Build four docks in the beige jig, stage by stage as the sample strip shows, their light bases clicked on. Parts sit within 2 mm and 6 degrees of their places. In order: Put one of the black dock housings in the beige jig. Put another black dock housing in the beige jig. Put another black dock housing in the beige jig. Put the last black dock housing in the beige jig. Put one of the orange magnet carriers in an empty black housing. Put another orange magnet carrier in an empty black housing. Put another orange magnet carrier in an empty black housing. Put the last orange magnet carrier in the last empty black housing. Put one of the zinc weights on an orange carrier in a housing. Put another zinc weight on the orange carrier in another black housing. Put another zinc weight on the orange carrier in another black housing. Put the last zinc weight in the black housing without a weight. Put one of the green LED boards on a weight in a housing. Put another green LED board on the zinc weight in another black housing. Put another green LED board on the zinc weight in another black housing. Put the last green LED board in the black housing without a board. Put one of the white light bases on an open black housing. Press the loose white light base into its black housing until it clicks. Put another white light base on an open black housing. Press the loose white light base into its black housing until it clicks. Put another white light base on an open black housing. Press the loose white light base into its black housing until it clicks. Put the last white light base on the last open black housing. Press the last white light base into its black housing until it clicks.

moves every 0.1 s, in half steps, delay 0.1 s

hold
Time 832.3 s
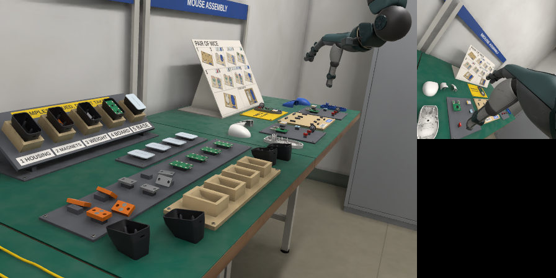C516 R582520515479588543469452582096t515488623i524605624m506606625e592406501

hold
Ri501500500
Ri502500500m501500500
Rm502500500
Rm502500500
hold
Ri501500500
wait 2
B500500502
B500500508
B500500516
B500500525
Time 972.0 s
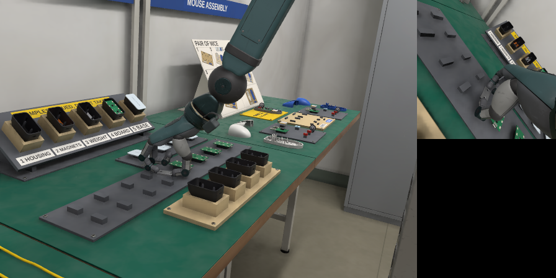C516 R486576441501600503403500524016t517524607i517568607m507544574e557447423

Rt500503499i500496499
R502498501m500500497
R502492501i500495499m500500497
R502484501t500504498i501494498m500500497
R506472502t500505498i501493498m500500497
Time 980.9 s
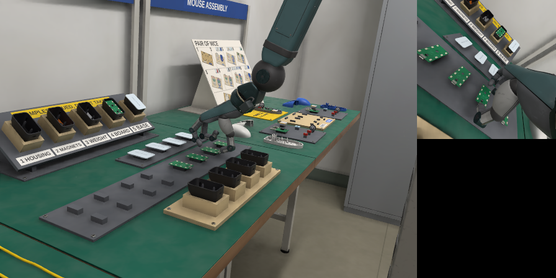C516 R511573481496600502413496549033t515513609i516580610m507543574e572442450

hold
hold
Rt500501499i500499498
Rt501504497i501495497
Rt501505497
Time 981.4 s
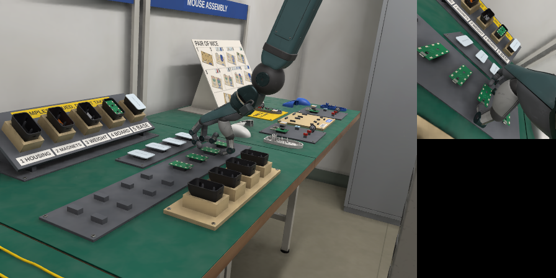C516 R511574481496600502413496549032t515514609i516579609m507543574e572443451

Rt501505498i501496499
Ri500499500
Ri500497499m500500499
Ri500496499m500500497
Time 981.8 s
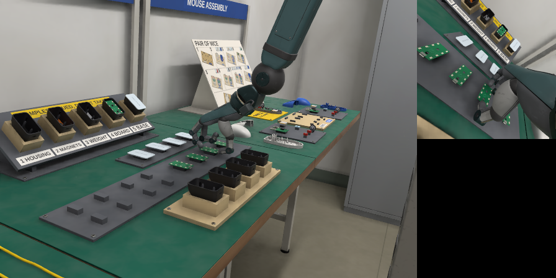C516 R511574481496600502413496549028t516517607i516577608m507543574e572443451

hold
R500498500m500500497
Rm500500497
R500498500
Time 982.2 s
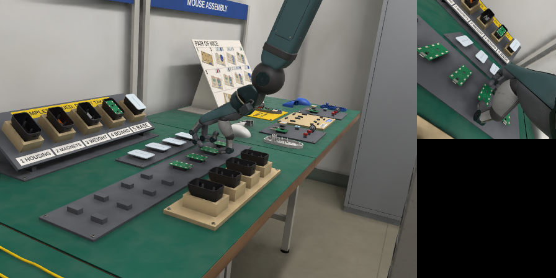C516 R511574481496600502413496549028t517517607i516577608m507543570e572443451

R500496500m500500497
R500494500
R503488499
R504482498
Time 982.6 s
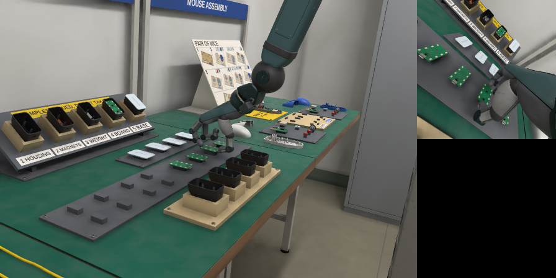C516 R511573481496600502413496549028t517517607i516577608m507543567e572442450

R511470488
R519458474
R536454457497500501500
R550456439494500501500
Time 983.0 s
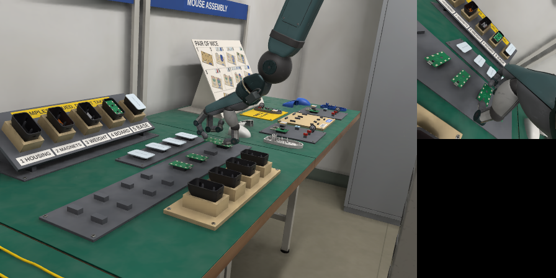C516 R514566477496600502413495549028t517517607i516577608m507543567e574436449

R558466428494498501500
R560478424494498501500
R556490429493500500500
R550500439493500500500
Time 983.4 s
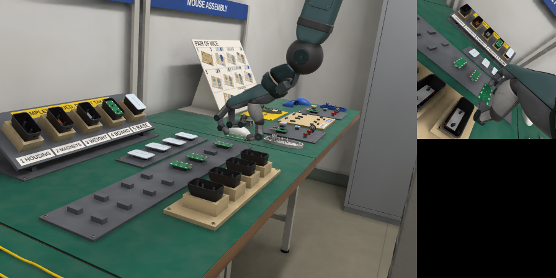C516 R527559462494600498413496548028t517517607i516577608m507543567e578424442

R538506453494500501500
R523508469
R511506483
R503504492498500499500
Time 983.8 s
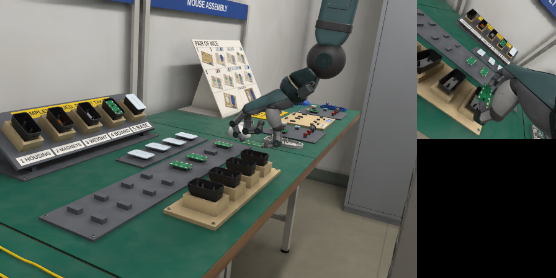C516 R534560453494600495413497549028t517517607i516577608m507543567e579422439

R499500497t499503499m500501499
hold
R500500500
R500506500
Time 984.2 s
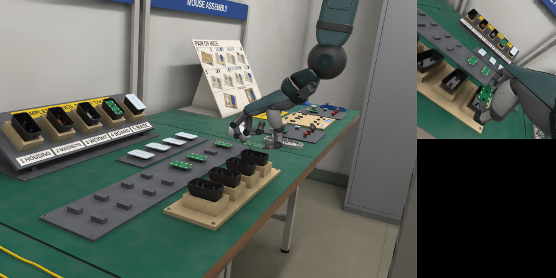C516 R534561453494600495413497549028t516517607i516577608m507544566e578422439

R503514499503496499500
R503518499504496501500
R500516500
R500510500
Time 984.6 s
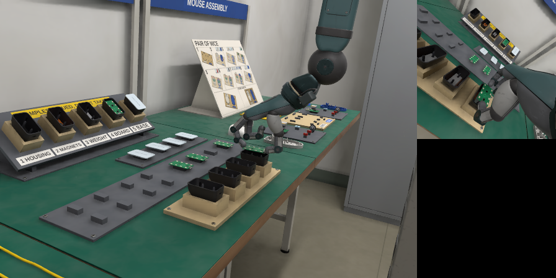C516 R534563453494600496412496547028t516517607i516577608m507544566e577425439

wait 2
Rt499502499
Rt499501500i500498500
Rt500499500i500501500
R500500500t500498500i500502500
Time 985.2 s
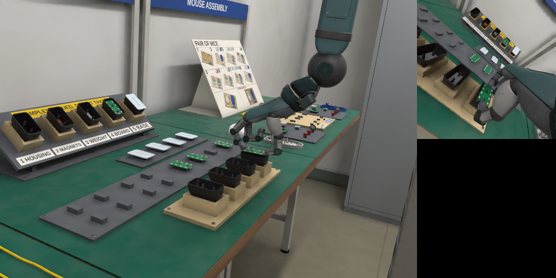C516 R534564453494600496412496547028t516517607i516577608m507544566e576426440

hold
Rm500499503
Rt500499501i500501501m500499505
R499494502t499498502i499502502m500500506
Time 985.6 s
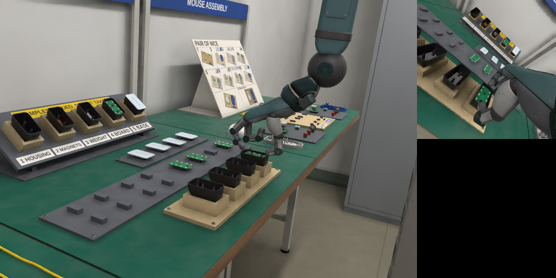C516 R534564453494600496412496547030t516516607i516579608m507544567e576426440

R498486503m500500505
R488476514
R475472531501502498500
R457480551503504499500
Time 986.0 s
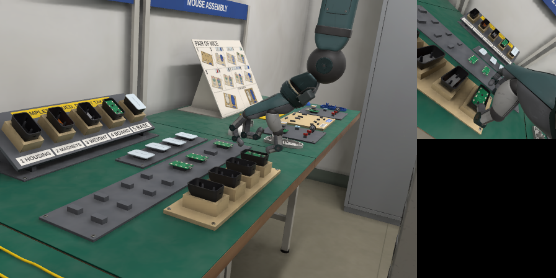C516 R533562454494600496412496547033t515514609i515581610m507543573e578424439

R444492566503504499500m500500501
R439508574504504498500
R439522574
R446530567506502499500
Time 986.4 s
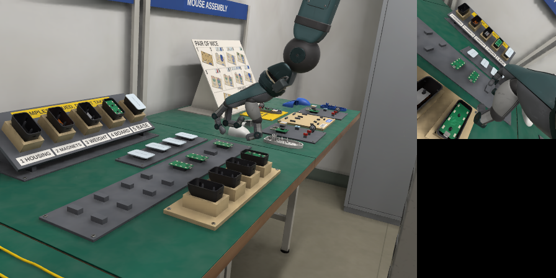C516 R522560467495600498413497549033t515514609i515581610m507543574e578426443

R456532555
R469528539504498501500
R482522524504498501500
R491514513
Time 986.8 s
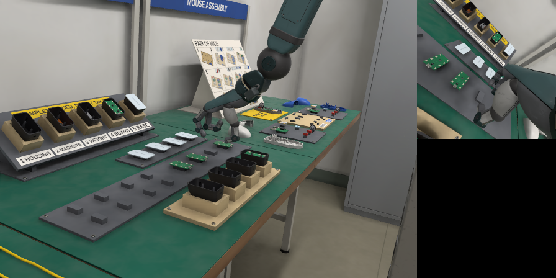C516 R512566479496600501413496550033t515514609i515581610m507543574e574435449

hold
R502500501500500500500
hold
hold
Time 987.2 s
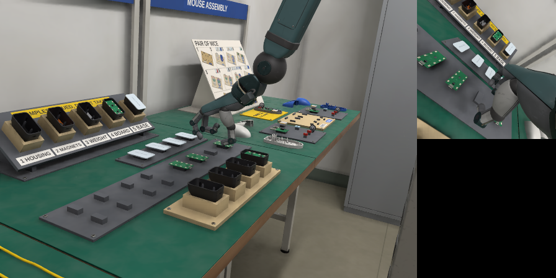C516 R511568480496600502413496549033t515514609i515581610m507543574e574438449

B495500500
B481500500
B467500500
B459500500
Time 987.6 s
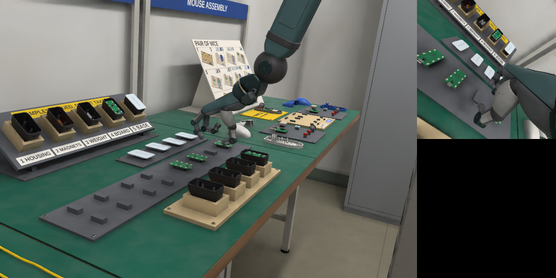C516 R513568482496600503413496549033t515514609i515581610m507543574e575437452

B463500500
B477500500
hold
hold
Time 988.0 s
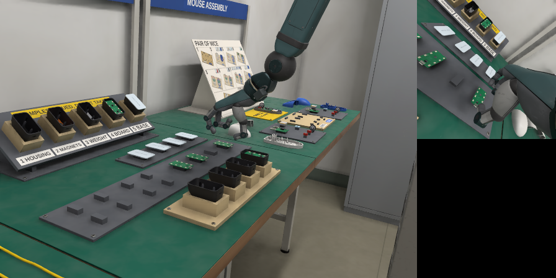C516 R520568496496600502413496549033t515514609i515581610m507543574e582437465

hold
hold
hold
hold
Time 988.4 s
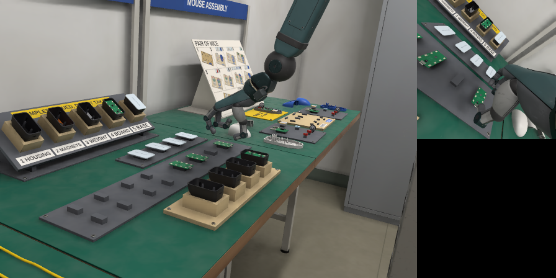C516 R520568496496600502413496549033t515514609i515581610m507543574e582437465

R498500499
hold
hold
hold
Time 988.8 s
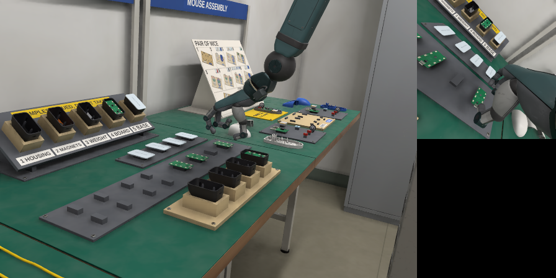C516 R520568496496600502413496549033t515514609i515581610m507543574e582437465

R500508500
R499518502
R499524502
R500524500
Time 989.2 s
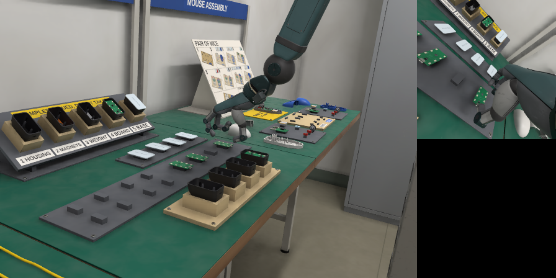C516 R520571496496600502413496549033t515514609i515581610m507543574e582439465

R500520500
R500512500
R500506500
hold
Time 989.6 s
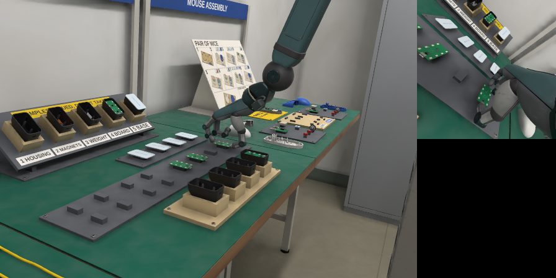C516 R520574496496600502413496549033t515514609i515581610m507543574e580443466

hold
Rt501505497i501495497
hold
Ri501495498
Rt501505500i501495500
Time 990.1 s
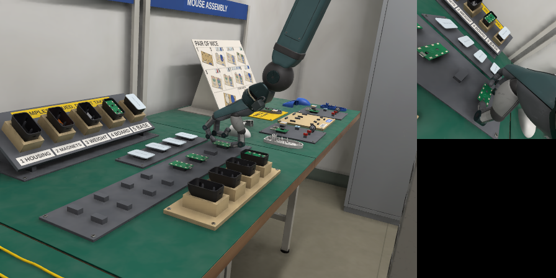C516 R520574496496600502413496549027t516517607i516577608m507543574e580443466

Rt500502499i500497499m500500499
Rt500503499i500496499m500500497
hold
Rm500500497
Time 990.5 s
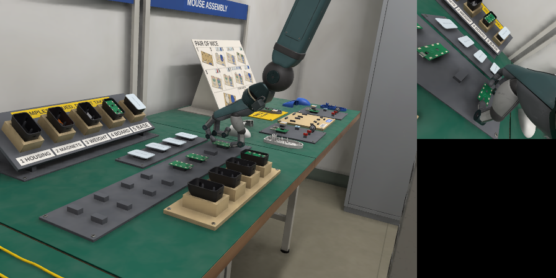C516 R520574496496600502413496549027t516518607i516577608m507543572e580443466

R500498500m500500497
R500496500
R500496500m500500497
R500496500
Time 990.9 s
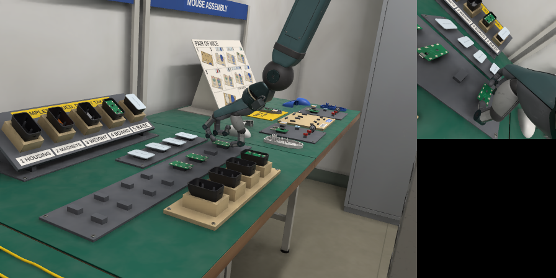C516 R520574496496600502413496549027t516518607i516577608m507544569e580442466

R500494500
R501486498m500501498
R506478494
R516468487
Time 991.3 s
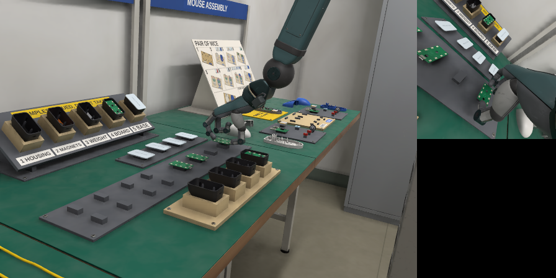C516 R520572496496600502413496549028t516518607i516577608m507544567e581441466

R530460477
R547458462498500499500
R561462447
R570472441497500501500
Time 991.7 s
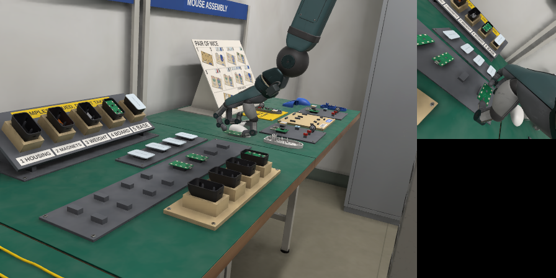C516 R528563489496600501413496549028t516518607i516577608m507545566e585432463

R571482439496500499500
R561492447
R550500457497500498500
R535504468
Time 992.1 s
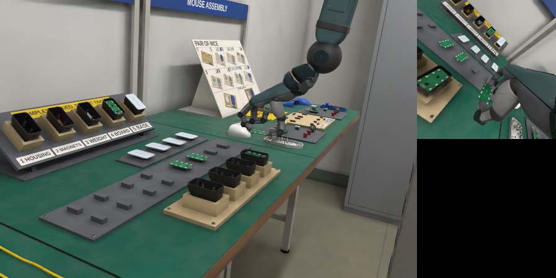C516 R542560477496600499413497549028t516518607i516577608m507545566e589423458

R522504481498500499500
R511502491
hold
hold
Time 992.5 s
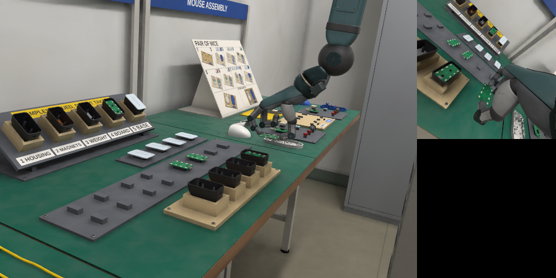C516 R546561474496600498413498549028t516518607i516577608m507545566e589422457

hold
B504500500
B514500500
B529500500
B543500500
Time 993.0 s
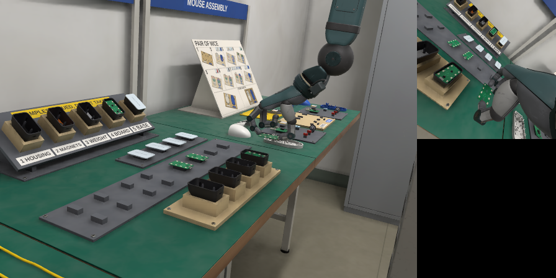C516 R545561472496600498413498549028t516518607i516577608m507545566e588422455

B553500500
B558500500
B557500500
B552500500
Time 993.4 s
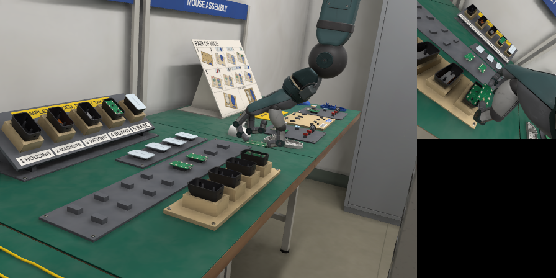C516 R535561453496600498413498549028t516518607i516577608m507545566e577422437

B542500499
B529500499
B514500500
hold
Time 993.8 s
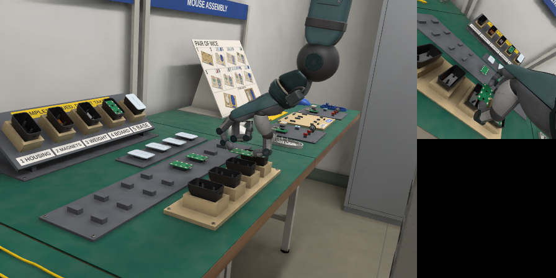C516 R525561437497600498413498549028t516518607i516577608m507545566e568422421

Rt498503499i501496498
hold
hold
hold
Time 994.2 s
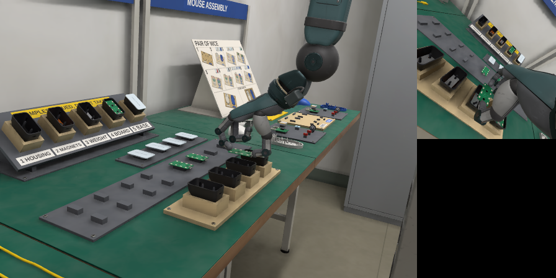C516 R525561437496600498413498549028t515518607i516577608m507545566e568422420

hold
R501510498499502502500
R501518496
R501518498499502502500
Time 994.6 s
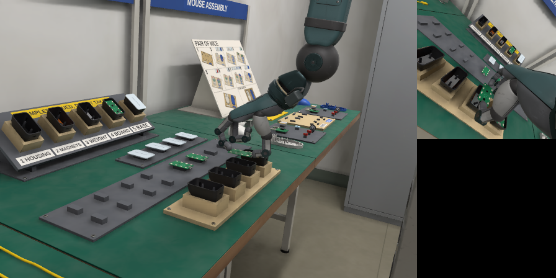C516 R525561436496600498413498549028t515518607i516578607m507545566e567423420

R500514500
R500508500t501502499
hold
hold
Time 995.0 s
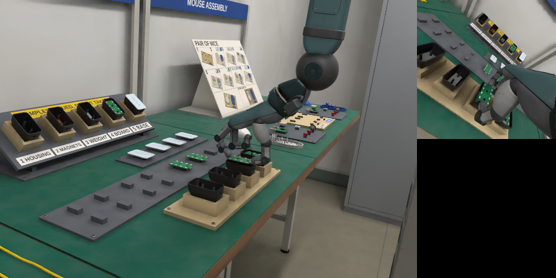C516 R525564436495600497414497550028t515518607i516578607m507545566e565426421

hold
Rt500501500i500498500
Rt499500500i500500501
R500494500t499498500i499502502
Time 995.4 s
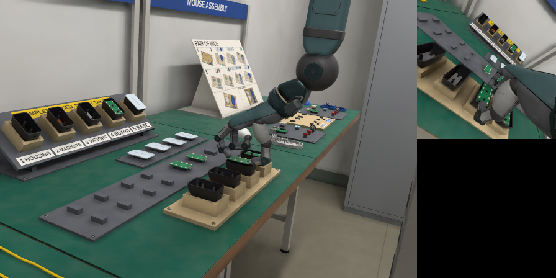C516 R525564436495600497413497550028t516518607i516577607m507545566e565426421

R499486502t499497502i499504504
R488478511t500496503i500502502m500500502
R472472524500502500500t500497502m500499505
R453478538i500500499m500500506
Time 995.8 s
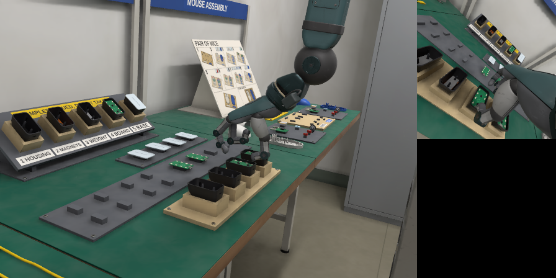C516 R523561438495600497414497550033t515514609i516580611m507544567e567423420

R437490552503500499500m500499505
R430506559m500500504
R429522561504500501500
R436530553504498501500
